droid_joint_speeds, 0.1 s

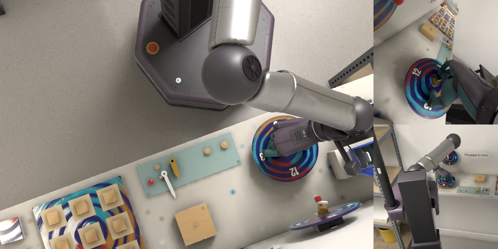R joints 44 81 52 94 84 -86 -19, 477 -163 45, 0 0 -100, -37 -93 1, 29, tips 16 17 107, 16 77 107, 7 43 74, -10 40 66, -22 39 59. Torso joints 859. Base. Camera 411 -420 1320, -10 8 -99, 61 79 1

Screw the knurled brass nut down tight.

[0.01, -0.02, -0.02, 0.06, -0.07, 0.05, -0.07, 0.70, 0.000, 0.000, 0.000, 0.000, 0.000, 0.000, 0.000, 0.000, 0.000, 0.000, 0.000, 0.000, 0.000, 0.000, 0.000, 0.000, 0.000, 0.000, 0.00]
